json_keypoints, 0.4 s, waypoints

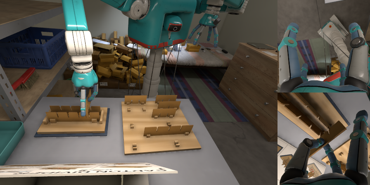R 254 -672 129, -1 0 -100, 59 80 0, 0, tips 0 -7 123, 84 0 118, 0 4 123, -84 0 118. L 348 -67 299, 0 0 -100, 0 -100 0, 126, tips 0 73 123, 73 0 123, 0 -73 123, -73 0 123. Base. Camera 684 -837 486, -57 58 -58, 66 74 9
{"right": {"points": [255.0, -672.9, 248.5, 248.2, -680.4, 128.5, 260.1, -664.4, 128.5], "thumb": [0.0, -7.1, 122.5], "index": [84.5, 0.0, 117.9], "middle": [0.0, 4.0, 123.0], "ring": [-84.3, 0.0, 118.0]}, "left": {"points": [348.3, -66.5, 419.0, 348.1, -139.6, 299.0, 348.2, 6.5, 299.1], "thumb": [0.0, 72.7, 123.1], "index": [72.8, 0.0, 123.1], "middle": [0.0, -72.8, 123.1], "ring": [-72.8, 0.0, 123.1]}, "base": [0.0, 0.0, 0.000]}

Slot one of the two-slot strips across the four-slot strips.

{"right": {"points": [254.5, -671.1, 225.5, 247.8, -678.6, 105.5, 259.7, -662.5, 105.5], "thumb": [0.0, 2.8, 115.8], "index": [84.4, 0.0, 118.1], "middle": [0.0, -12.9, 112.1], "ring": [-84.3, 0.0, 118.2]}}
